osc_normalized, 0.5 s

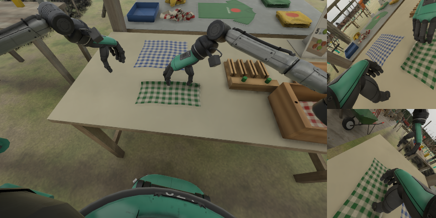R 524 39 73, 1 0 -100, -11 99 0, 67, tips 15 6 124, 21 88 125, 4 88 125, -13 89 122, -27 90 109. L 527 304 129, -1 0 -100, -95 31 1, 56, tips 15 -11 125, 21 -83 126, 4 -82 126, -12 -83 122, -28 -85 109. Base. Head 11 49. Camera 133 15 453, 54 13 -83, 20 -98 -3

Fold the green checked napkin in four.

[-0.033, 0.208, -0.150, 0.001, -0.011, 0.003, -0.40, 0.000, 0.000, 0.000, 0.000, 0.000, 0.000, 0.000, 0.000, 0.000, 0.000, 0.000, 0.000, 0.000, 0.000, 0.000, 0.000, 0.000, 0.000, 0.000, 0.000, 0.000, -0.17, 0.000, 0.000, 0.000, 0.000, 0.000, 0.000, 0.000, 0.000, 0.000, 0.000, 0.000, 0.000, 0.000, 0.000, 0.000, 0.000, 0.000, 0.000, 0.000, 0.000]
